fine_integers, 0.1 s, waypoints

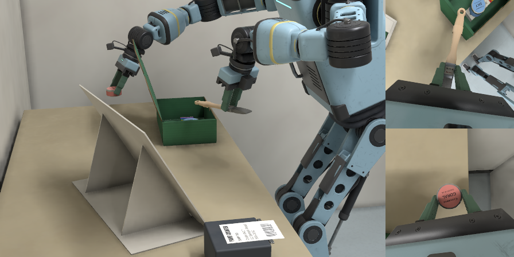R 691 -294 74, 49 11 -87, 23 -97 0, 55. L 374 259 163, 19 -27 -94, -82 -57 0, 24. Base. Camera 688 1877 671, -12 -94 -33, -99 13 -1
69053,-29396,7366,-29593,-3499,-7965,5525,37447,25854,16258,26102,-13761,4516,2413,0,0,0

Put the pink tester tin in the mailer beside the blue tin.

61686,-27324,10991,-27473,-9023,-7423,5119,37533,25784,16310,26102,-13762,4523,1217,26,5,-1
